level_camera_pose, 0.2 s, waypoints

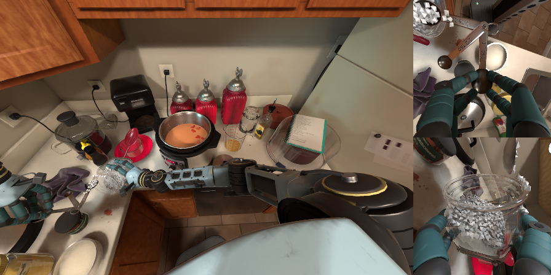R -377 561 265, -94 26 24, -14 -90 42, 104, tips 18 -59 132, 19 61 131, -19 58 132, -19 -57 131. L -494 451 96, 11 95 -28, 29 -30 -91, 13, tips 19 14 131, 19 -15 131, -19 -16 131, -19 15 131. Base. Head -25 49. Camera 679, 0 76 65, 100 0 0
R406640316406526524486410542104t500500500i500500500m500500500r500500500 L376613274511595472529470409013t500500500i500500500m500500500r500500500 B500500500 E500500

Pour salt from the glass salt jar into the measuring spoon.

R406640316406525524487410542089t500526504i500448497m500451496r500548496 L376611275511595472526470408000t499489496i500518492m500519492r500482492
